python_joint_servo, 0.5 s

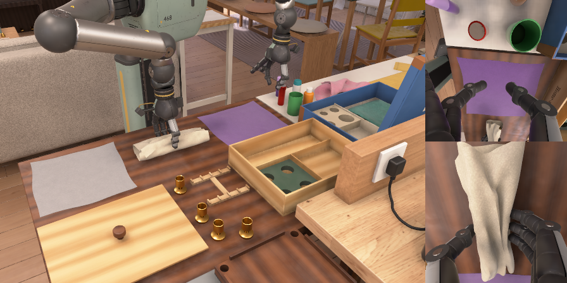R joints 96 58 -116 139 -74 -17 3, 349 -253 831, 7 -1 -100, -96 26 -7, 51, tips 0 -41 145, 23 29 147, 0 28 147, -23 27 147. L joints 115 39 -118 120 -65 13 -26, 452 160 925, -2 -9 -100, 97 -26 0, 30, tips 0 25 144, 23 -102 129, 0 -23 147, -23 -102 129. Torso joints 700. Base. Camera 1177 -901 1505, -58 60 -55, 72 70 0
right.servo_j([1.681, 1.011, -2.017, 2.418, -1.285, -0.291, 0.056])
right.gripper.move(0.051)
right.move_thumb(0.000, -0.041, 0.145)
right.move_index(0.023, 0.029, 0.147)
right.move_middle(0.000, 0.028, 0.147)
right.move_ring(-0.023, 0.027, 0.147)
left.servo_j([2.007, 0.680, -2.064, 2.096, -1.139, 0.225, -0.449])
left.gripper.move(0.030)
left.move_thumb(0.000, 0.025, 0.144)
left.move_index(0.023, -0.102, 0.129)
left.move_middle(0.000, -0.023, 0.147)
left.move_ring(-0.023, -0.102, 0.129)
torso.move(0.700)
base.move(0.000, 0.000, 0.000)

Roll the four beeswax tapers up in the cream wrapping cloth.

right.servo_j([1.689, 1.019, -2.003, 2.372, -1.281, -0.206, -0.003])
right.gripper.move(0.034)
right.move_thumb(0.000, -0.034, 0.144)
right.move_index(0.023, 0.025, 0.146)
right.move_middle(0.000, 0.025, 0.146)
right.move_ring(-0.023, 0.025, 0.146)
left.move_index(0.023, -0.103, 0.130)
